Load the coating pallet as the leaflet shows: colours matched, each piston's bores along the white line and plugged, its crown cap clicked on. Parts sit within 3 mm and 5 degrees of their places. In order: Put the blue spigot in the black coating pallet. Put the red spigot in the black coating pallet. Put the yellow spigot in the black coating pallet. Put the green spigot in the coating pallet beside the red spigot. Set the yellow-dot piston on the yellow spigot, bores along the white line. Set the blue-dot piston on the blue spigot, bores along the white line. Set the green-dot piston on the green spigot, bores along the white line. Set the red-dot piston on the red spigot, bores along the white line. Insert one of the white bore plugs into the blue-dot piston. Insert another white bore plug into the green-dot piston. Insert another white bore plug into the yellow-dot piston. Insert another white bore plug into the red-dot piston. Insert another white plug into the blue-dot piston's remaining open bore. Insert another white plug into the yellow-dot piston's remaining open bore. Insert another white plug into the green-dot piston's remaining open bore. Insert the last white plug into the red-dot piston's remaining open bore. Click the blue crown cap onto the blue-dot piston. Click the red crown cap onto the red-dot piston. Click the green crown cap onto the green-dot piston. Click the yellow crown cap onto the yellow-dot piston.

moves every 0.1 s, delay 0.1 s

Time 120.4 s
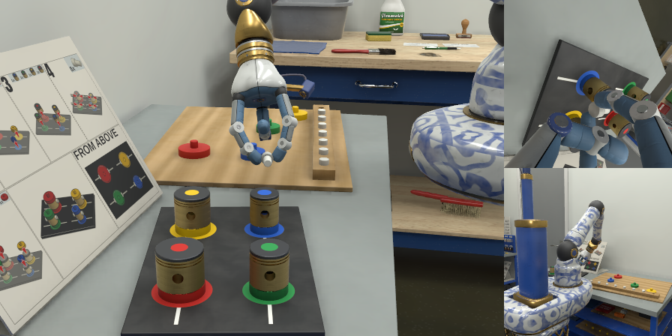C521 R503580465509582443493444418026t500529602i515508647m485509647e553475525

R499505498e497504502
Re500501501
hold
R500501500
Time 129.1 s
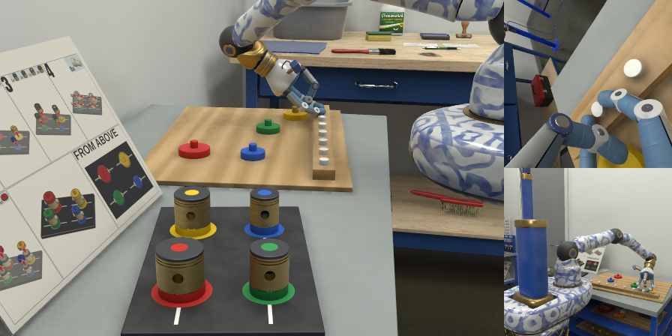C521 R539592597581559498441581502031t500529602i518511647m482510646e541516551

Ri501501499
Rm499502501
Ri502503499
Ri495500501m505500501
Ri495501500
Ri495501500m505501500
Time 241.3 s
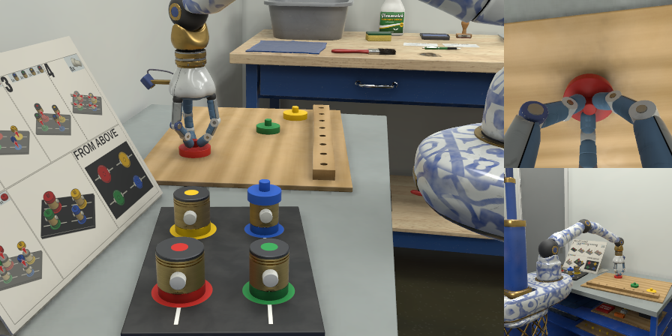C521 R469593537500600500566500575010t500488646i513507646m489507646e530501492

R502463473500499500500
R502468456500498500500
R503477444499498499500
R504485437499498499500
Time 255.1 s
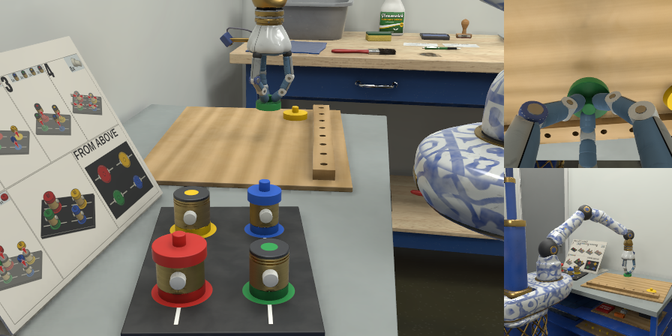C521 R506577561499600501564500577010t500488646i512507646m489506646e546478499

R498492435
R499493435499499499500e514481460
R499494434499499499500
R498495434500499499500
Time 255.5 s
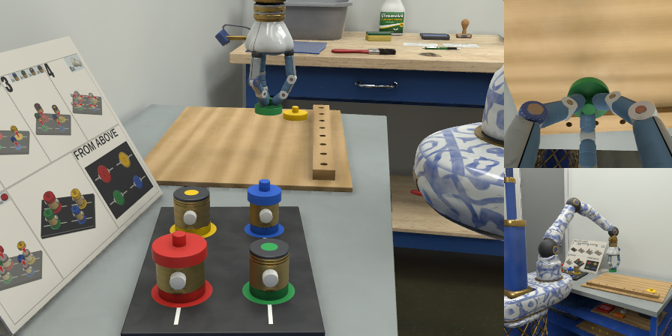C521 R506573534500600501563500578010t500488646i512507646m489506646e552468482

R498496435500498499500
R499496434
R499497435
R498497435499499500500
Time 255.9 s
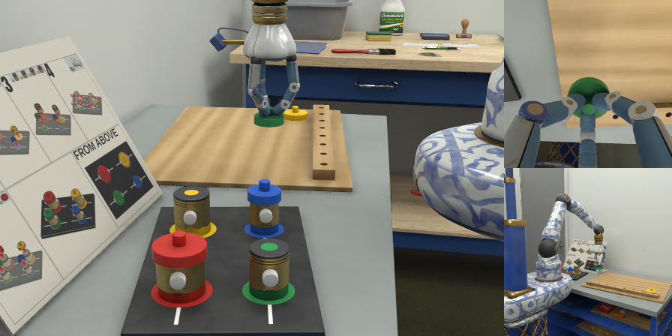C521 R505571507500600501561499579010t500488646i512507646m489506646e560462469

R498498436
R498499435499498500500
R499499435
R498499436500499500500
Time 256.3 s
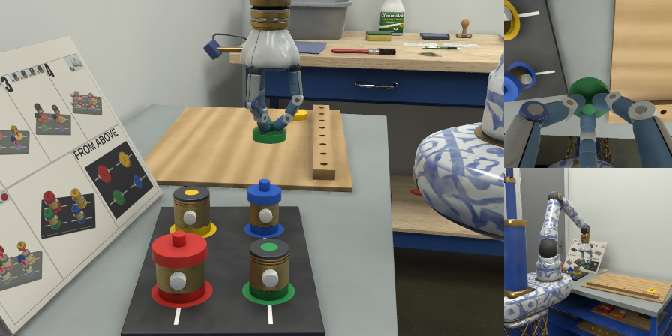C521 R504570479500600501560500580010t500488646i512507646m489506646e567459459

R498499435500499500500
R498500434
R498501435499499500500
R498502436499499500500
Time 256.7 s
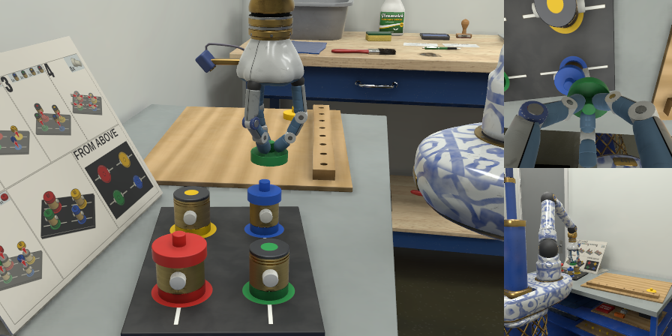C521 R503570451500600501559499581010t500488646i512507646m489506646e570460449

R498503435
R499504436500499500500
R499506440
R499508447499499500500
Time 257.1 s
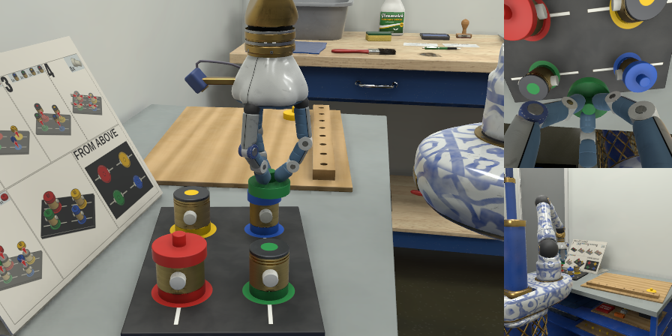C521 R503571424500600501558499582010t500488646i512507646m489506646e570465437

R498510460499499500500
R499511474
R500508488
R500503497
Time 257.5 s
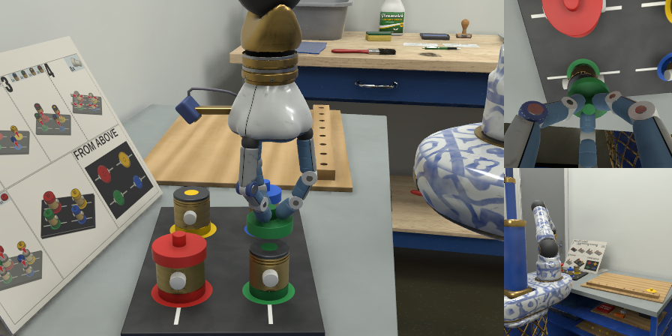C521 R502575406501600501557499582010t500488646i512507646m489506646e569472429

hold
hold
hold
R500501500499499500500
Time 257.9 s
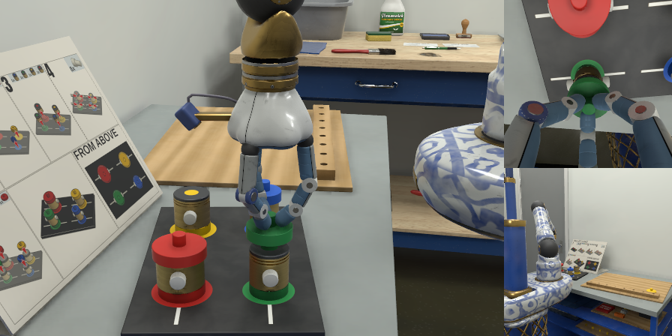C521 R502576405500600501557499582010t500488646i512507646m489506646e568472428

R499503500498499499500
R499505501498499498500
R499506501
R500506500
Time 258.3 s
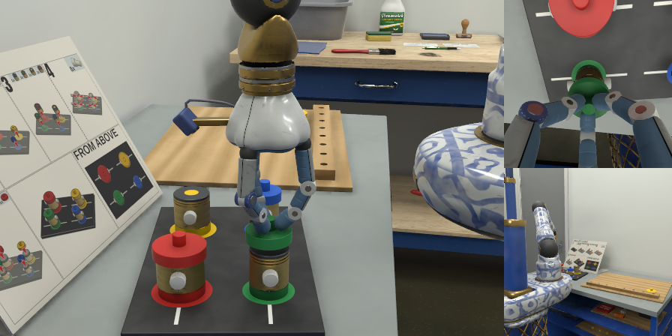C521 R502578405502600499556500583010t500488646i512507646m489506646e567473429

R500505500
R500505501
R500506501
R500506500
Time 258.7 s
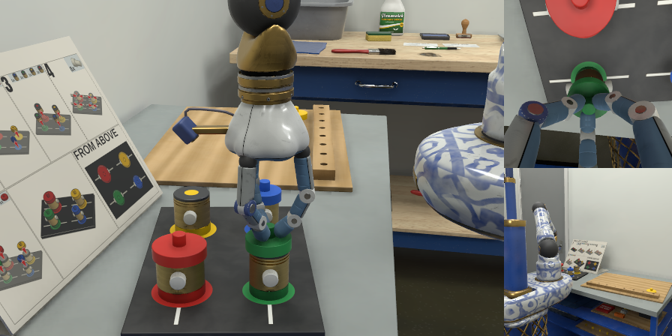C521 R502580405502600499555500583010t500488646i512507646m489506646e566474429

R500505500
R500505500
R500506500
R500506500
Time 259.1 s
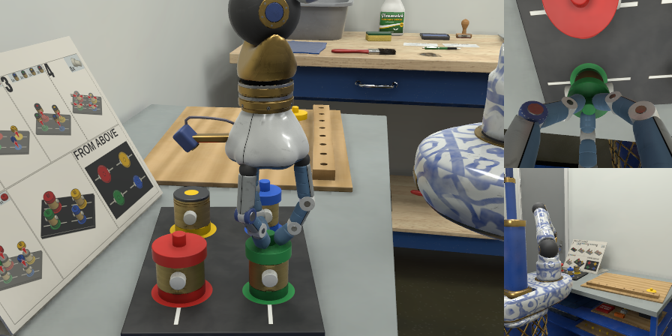C521 R502582405502600498555500583010t500488646i512507646m489506646e565475428

R500509500
R500510500
R500512500
R499500500
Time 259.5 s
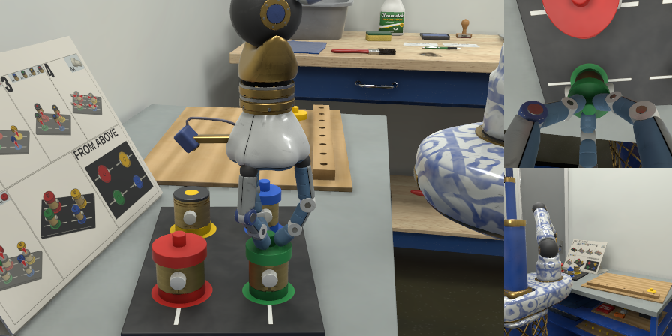C521 R502583405501600498555501583010t500488646i512508645m489507646e565475428

hold
hold
hold
hold
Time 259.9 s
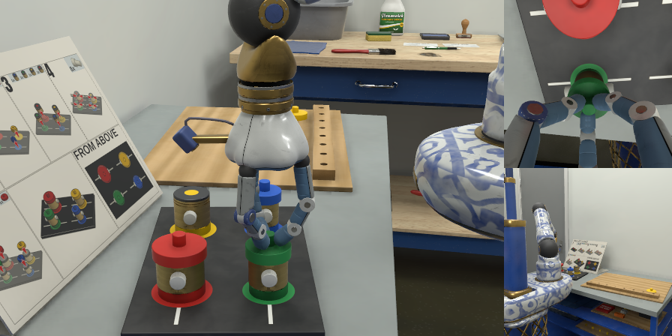C521 R502582405502600498555500583010t500488646i512508646m489506646e565475428

hold
R501500501t500506497i492495496m509495496
Rt500501500i499500500m501500500
R500498500t500499500i501500500m499500500
R500496500t500499500i501501500m499501500
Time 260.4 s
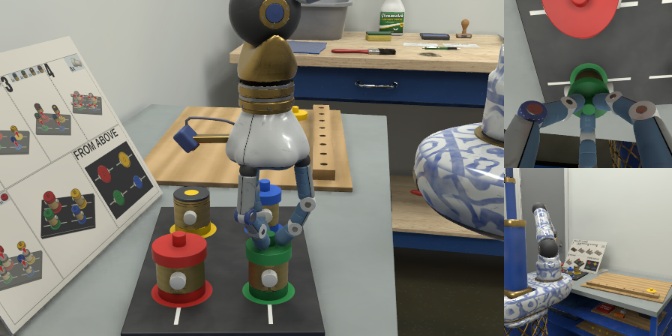C521 R502582405502600498555500583012t500487646i513508646m488507647e565475428

R500489500t500498499i502501499m499501499
R500479501t500498499m498501499
R501465506t500493500i505503500m495503500
R502455514500501500500i504502501
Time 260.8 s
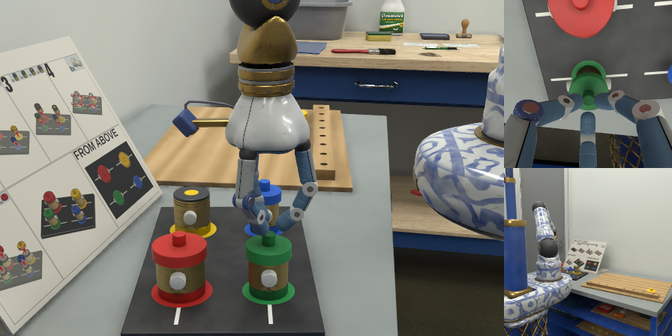C521 R502576406502600498556500583017t500484646i515509645m486508646e567473429

R504455530t500495501m496502501
R505464546500501499500i502501500
R506474558500502499500i501500500m499501500
R507483564
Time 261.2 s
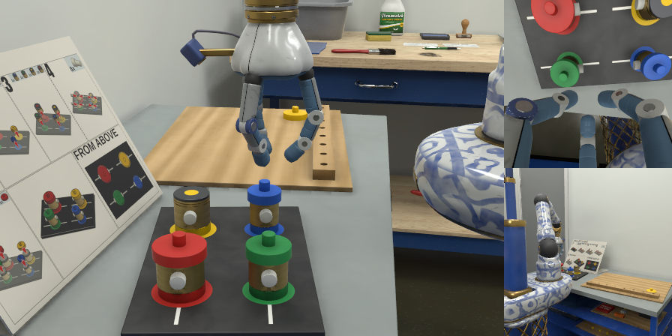C521 R504559420502600497557501582027t500478647i518511646m481510647e573463439

R508490566501501500500
R507494565501501500500
R507497566
R508499567501502499500
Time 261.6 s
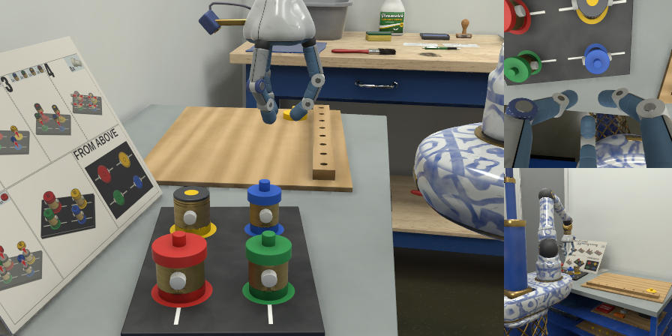C521 R507555447501600497559502581028t500478647i519511646m481511647e578456452

R508500566
R507501565501501500500
R507502565501501500500
R508503566501501500500
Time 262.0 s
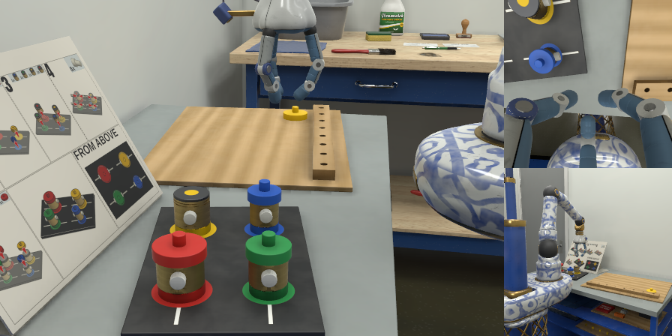C521 R510555475501600498560501580028t500478647i519511646m481511647e579453462

R507504566501501500500
R507505565501501500500
R507505564501502500500
R508506565
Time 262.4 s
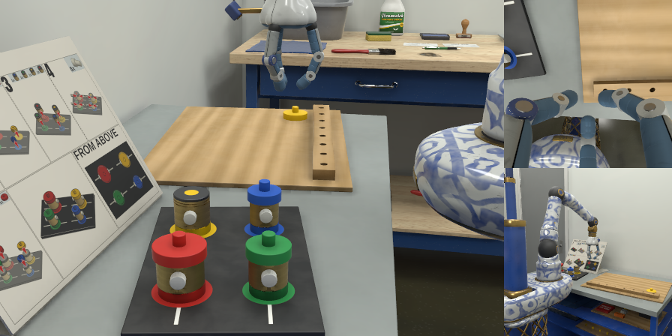C521 R513557503501600498561501579028t500478647i519511646m481511647e575454469

R507507565501501500500e475511516
R507508565501501500500
R507509564501501501500
R508509565501501501500
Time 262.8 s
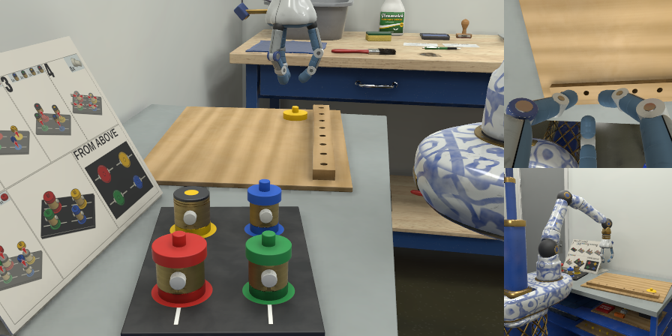C521 R516560530502600498563500578028t500478647i519511646m481511647e565459476

R507510566
R506512564501501501500
R507513564501502501500
R507514564
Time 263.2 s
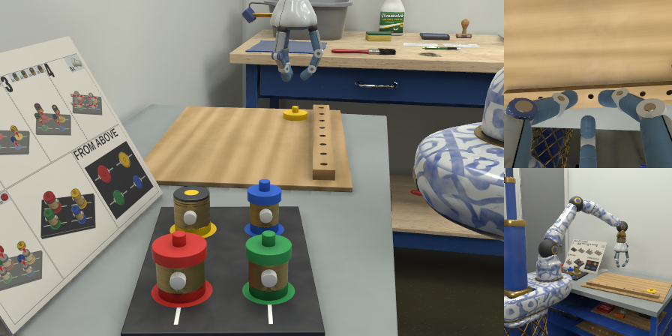C521 R519565558501600498564501577028t500478647i519511646m481511647e555467491

R506516563
R506519563501501501500
R506523562
R506526559501501501500
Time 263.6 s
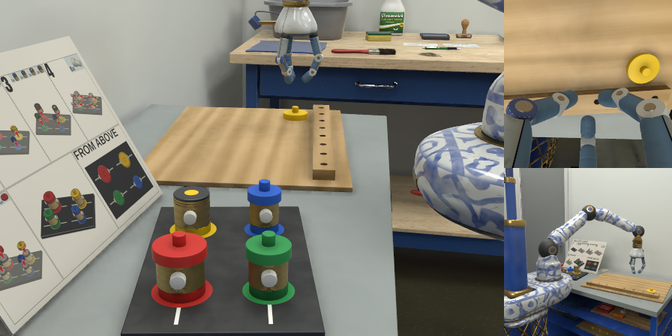C521 R522572584501600498565501576028t500478647i519511646m481511647e550481511

R505530553
R504533543502501501500
R502531528
R500526515
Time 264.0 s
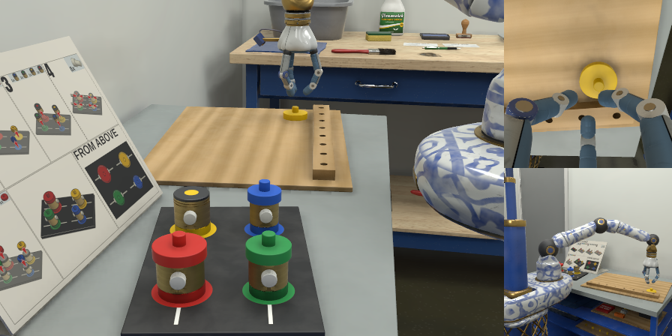C521 R525585605501600499566500575028t500478647i519511646m481511647e552500530

R498515505
hold
R499500499
hold
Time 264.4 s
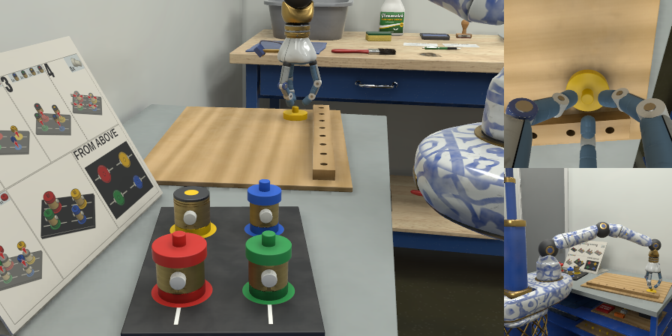C521 R525590607500600500566500575028t500478647i519511646m481511647e552506534

hold
R499501500
R498503500
R499505500
R499505500
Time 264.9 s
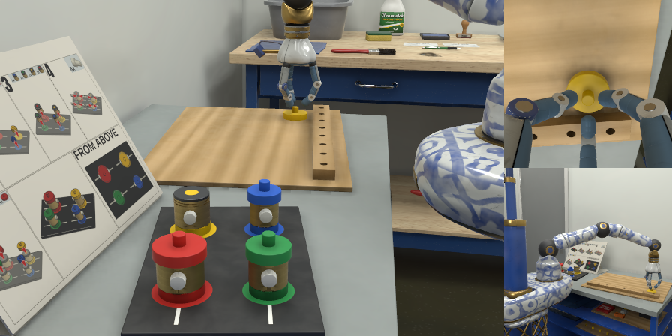C521 R524591607500600500566500575028t500478647i519511646m481511647e552506534

R500505500
R500505500
R500505500
R500504500
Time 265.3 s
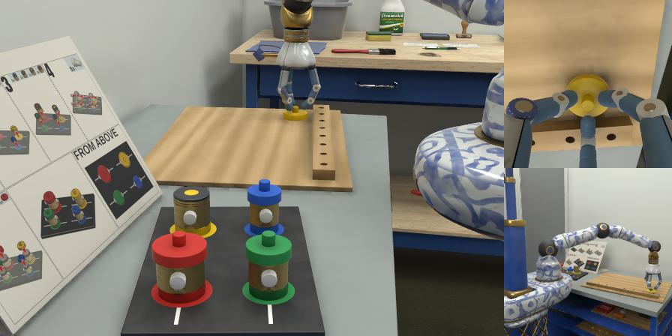C521 R524593607500600500566500575028t500478647i519511646m481511647e552507534

hold
hold
hold
Rt500505500i497498501m504497500
hold
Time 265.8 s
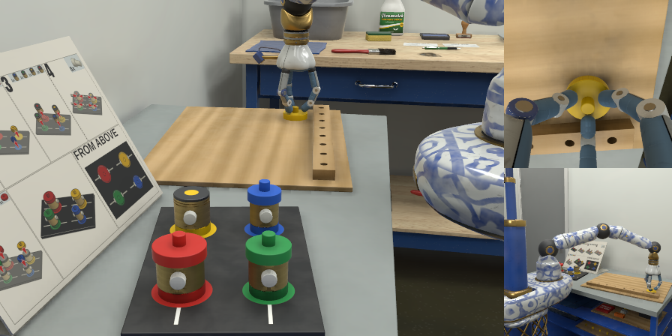C521 R524594607500600500566500575028t500478647i519511646m481511647e552508535

Rt500505500i496498500m504497500
Rt500505500i495497500m505498500
Rt500505500i495497500m505498500
Rt500505500i495497500m505497500
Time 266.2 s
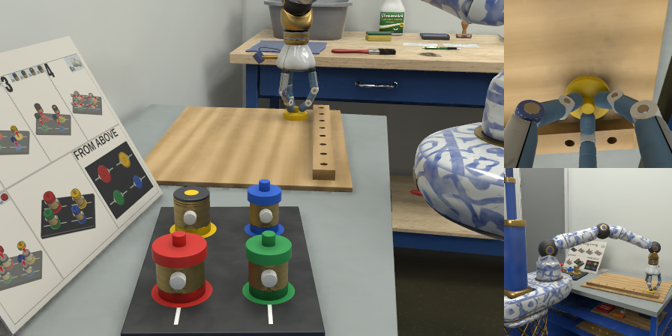C521 R524594607500600500566500575015t500485647i514508647m486508647e552508535

Rt500500499m500499500
Rt500505497i493496496m507496496
Rt500510495i487493492m513492492
hold
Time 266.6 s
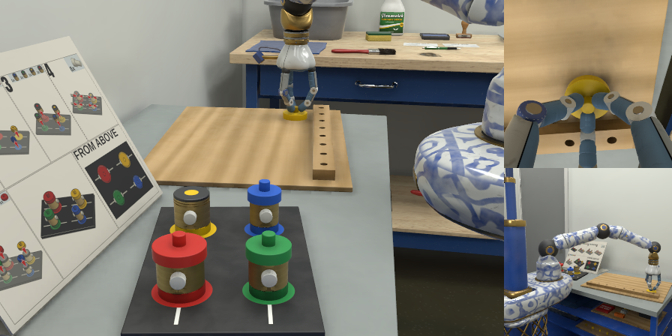C521 R524594607500600500566500575012t500486646i512507647m488507647e552508535

Ri489494493m512494493
hold
Ri490493494
hold
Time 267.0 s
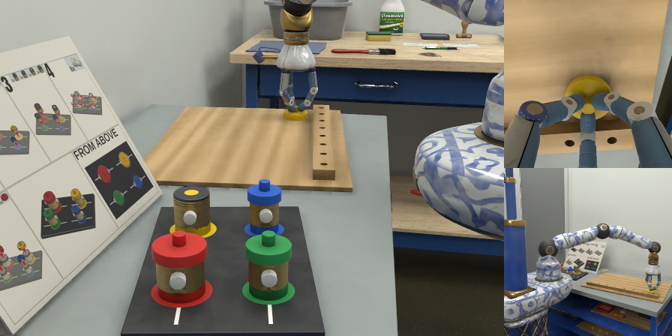C521 R524594607500600500566500575011t500487646i511507646m488507647e552508535

hold
R500489499
R500476497
R496465485
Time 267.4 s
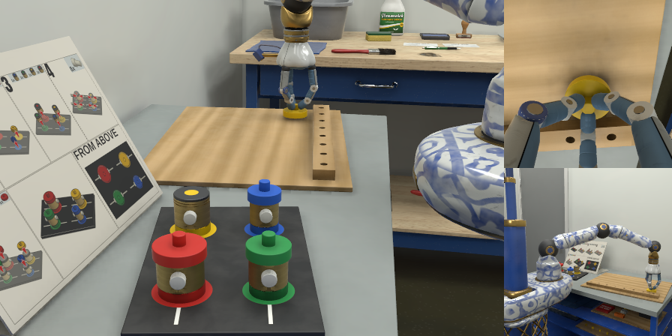C521 R524591607500600500566500575011t500487646i512507646m488507646e552507534

R491462472500499500500
R486467455500498500500i488493493m512493493e489459459
R483476443t500511495i487492492m514492492
R481484436500498499500t500512494i485491491m516491491
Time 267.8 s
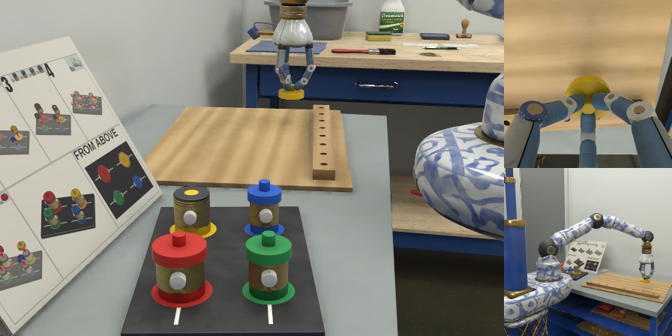C521 R520578593499600501565500576011t500487646i511507646m488507646e550493523

R481489435t500513493i485491490m516490490
R480491434499498499500
R480493435
R480495435499499500500
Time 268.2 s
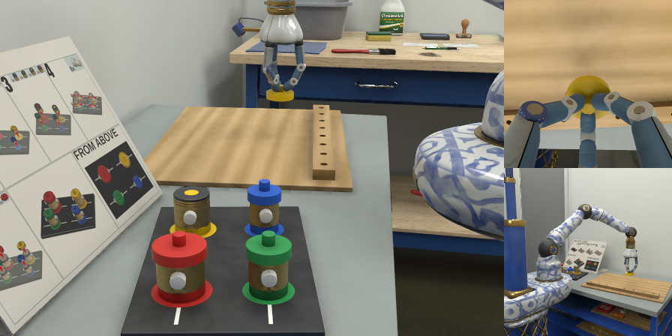C521 R512573566500600501563500578010t500488646i511507646m488507646e547478503

R480496434499499500500
R481496434499498499500
R481497435
R480497435
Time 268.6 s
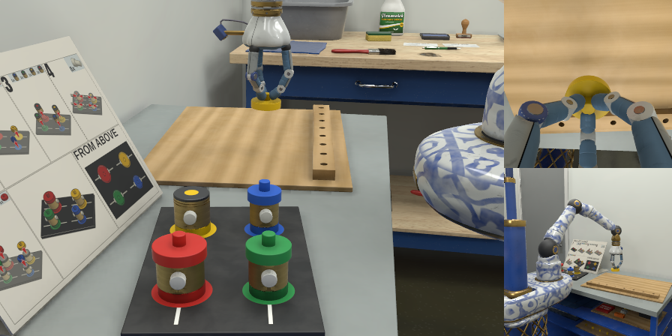C521 R503571539500600501561500579010t500488646i511507646m488507646e550471485

R480498435500499500500t500510495i488492493m514492492e504494464
R480498435500498500500t500508496i490493495m512494494e504497465
R480499435
R481500436499499500500i490493494
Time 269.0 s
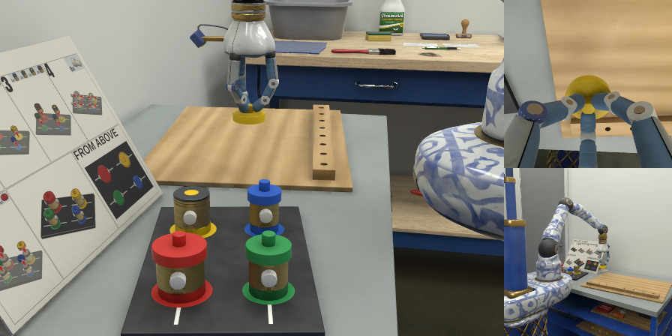C521 R495570511500600501560500580011t500487646i512507647m488507647e552468470

R481500436499498500500
R480500435
R480501436
R481503437500499500500
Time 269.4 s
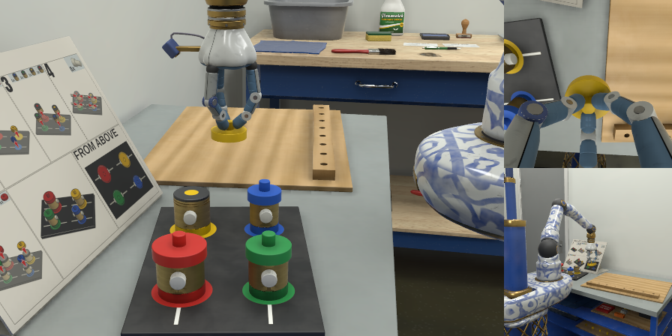C521 R487571484500600500558500581011t500487646i512507647m488507647e553469458

R481504437
R481506439499499500500i489493494m512493493
R483508445499499500500t500510495i488492493m513492492
R487510459t500509495i488493493
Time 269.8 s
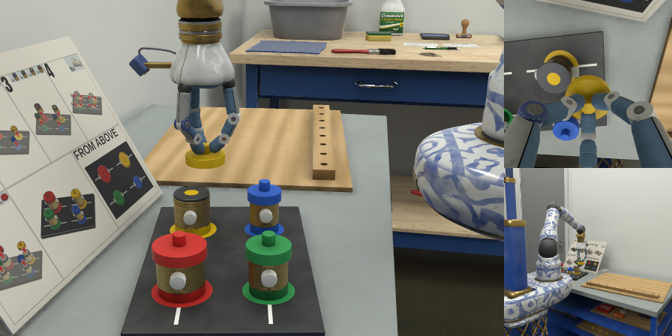C521 R479573458500600500557500582011t500487646i512506647m488507646e551474447

R492511473t500511495i487492492m514491492
R496508487t500512494i485491491m515491491
R499503496t500510495i488492493m513492492
hold
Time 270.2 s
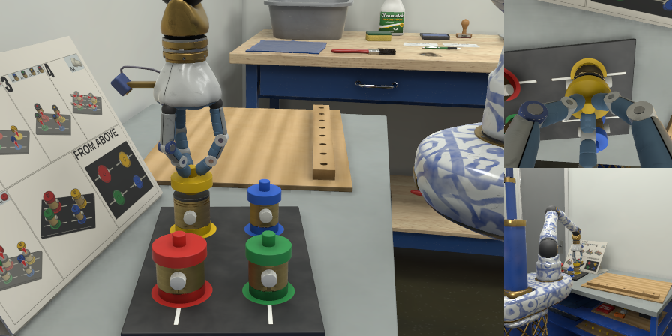C521 R476576447500600500557500582010t500487646i511506646m488507646e549479442

Rt500509496i490493494m511493494
R500500500500499500500
R499501501499498500500
R499503502499498500500
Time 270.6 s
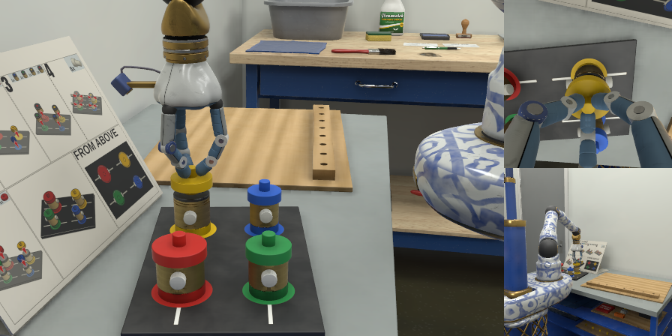C521 R476576447500600500556500583011t500487646i512506646m488507646e549479442

R499504502498498499500
R500505501
R500505501499499500500
R500505501
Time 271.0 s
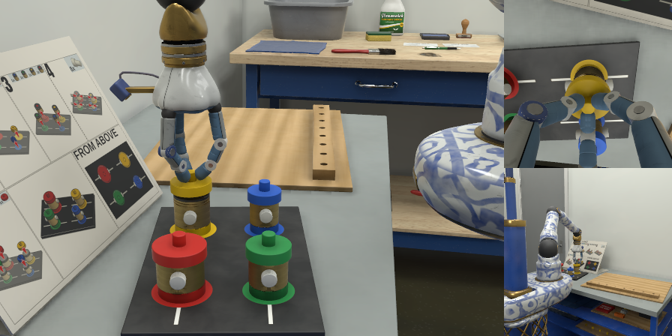C521 R475578448501600498554501584011t500487646i512506646m488507646e548480443

R500505500
R500506500
R500506500
R500505500
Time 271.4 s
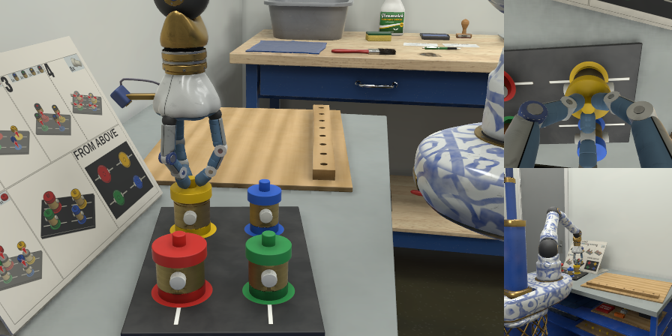C521 R475581448501600498554502584011t500487646i512506646m488507646e547481443

R500505500
R500506500
R500508500t500510494i488493493m513492492
R500509500t500512494i487492492m515491491
